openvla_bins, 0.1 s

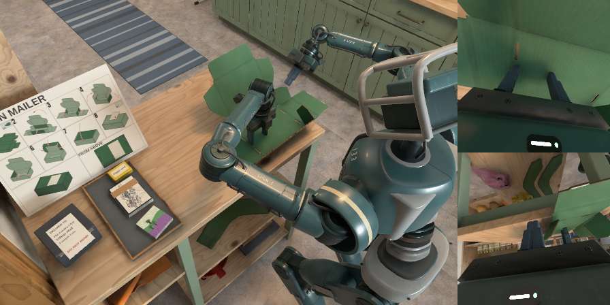R 232 -275 1351, -53 80 27, 64 59 -49, 0. L 101 -56 1202, 1 63 78, 75 -52 41, 57. Base. Camera 1761, -2 -63 -77

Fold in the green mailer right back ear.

117 133 127 128 126 125 11 128 128 128 128 128 128 132 128 128 128
